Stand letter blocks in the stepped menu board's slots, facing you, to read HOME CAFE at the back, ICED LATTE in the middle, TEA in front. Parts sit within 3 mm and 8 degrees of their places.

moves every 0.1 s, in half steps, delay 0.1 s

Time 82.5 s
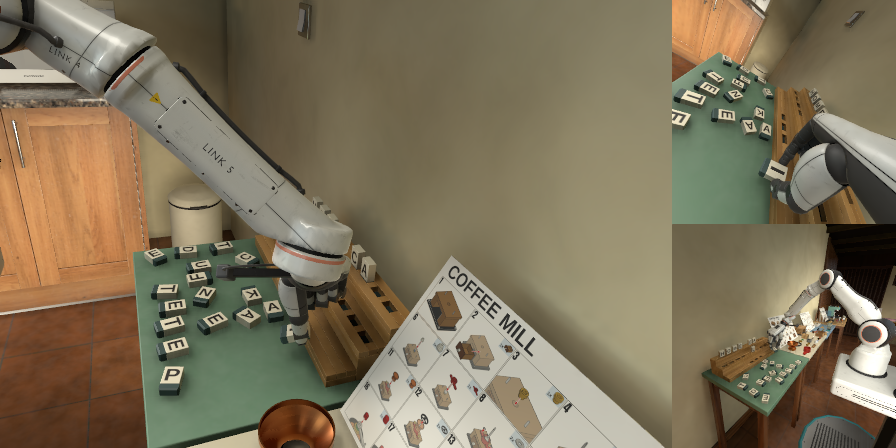C527 R498635424510599508496492600011t521544676i522590678m509562592r486558582l470558574e417510389

R474468609509492464500
R474470609507492466500t501508499m500502499r499502499
R474474609507492466500
R476476609509492466500
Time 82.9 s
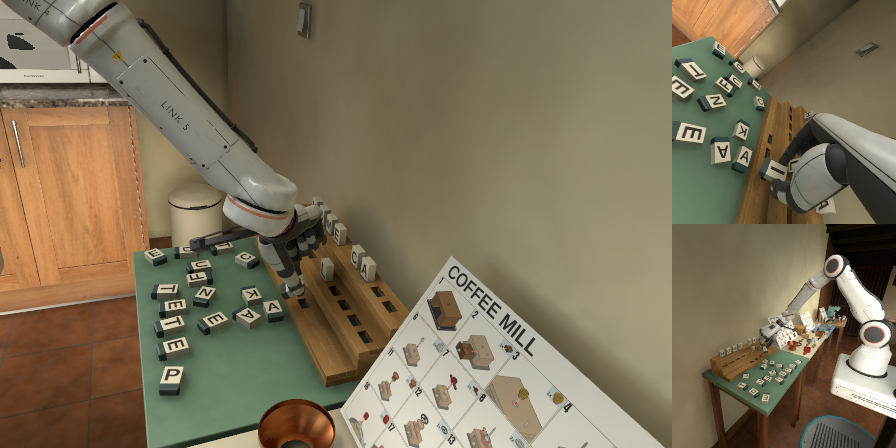C527 R494628448536592514487490599012t521543676i522590678m510563589r486560580l469559573e406499398

R476476611509492466500
R476478611509490466500
R476480613509490464500
R476482611509492462500
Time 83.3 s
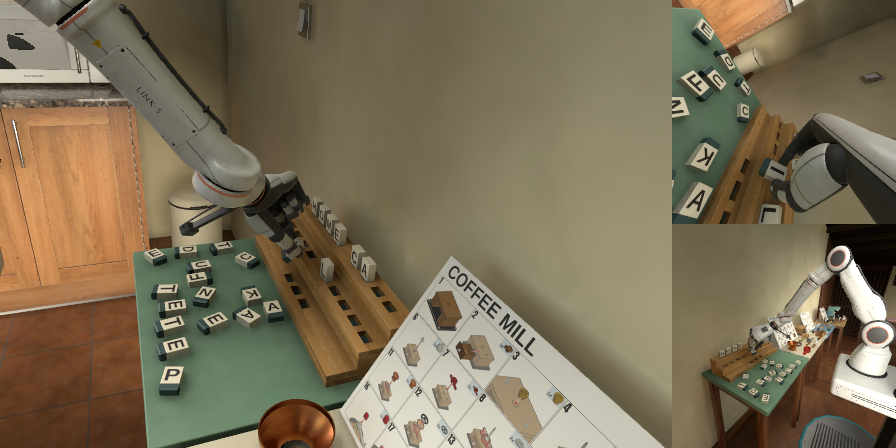C527 R490622473556580520479490597012t521544676i522590678m510564589r485560580l469559573e399496407

R476484611510492460500
R476488609512490456500
R478492607512488452500
R480498595512488450500
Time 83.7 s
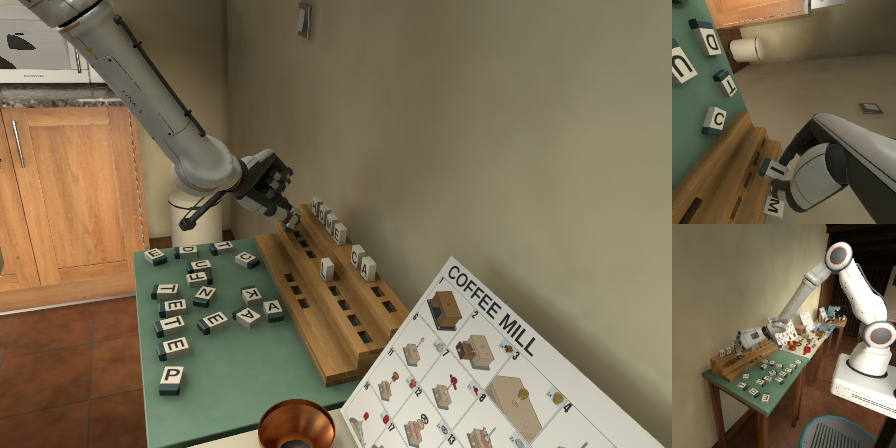C527 R487618498575560528471493595012t521543676i522590678m510564589r485560580l469559573e396497418

R483504573512488450500
R490508546510490456500
R495506520509492466500
R498504506507494478500
